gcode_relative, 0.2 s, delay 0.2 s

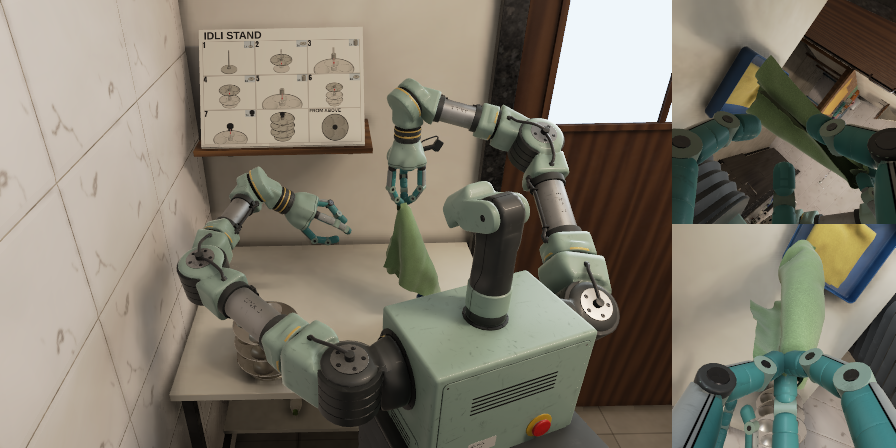R 510 -108 355, -1 -1 -100, -94 34 0, 0, tips 0 -6 147, 6 3 145, -9 7 148. L 568 34 270, -14 -81 -57, 80 -43 41, 39, tips 0 27 147, 24 -14 146, -24 -14 147. Base. Camera -499 428 959, 81 -29 -51, -35 -94 -2

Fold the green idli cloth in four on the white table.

T1 G91 G1 X0.7 Y-0.4 Z-0.3 A0.0 B0.0 C0.0 S3.5
T2 G91 G1 X0.6 Y-0.3 Z-0.3 A0.0 B0.0 C0.0 S39.6
